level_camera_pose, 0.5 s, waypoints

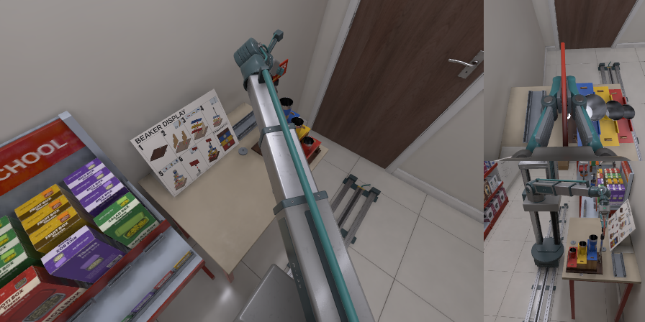R 143 450 753, 53 58 62, 76 0 -65, 4. Base. Camera 1638, 0 81 58, 100 0 0
R536613438553558562576500435004 B500500500

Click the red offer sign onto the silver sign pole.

R536617438553558562576500435000
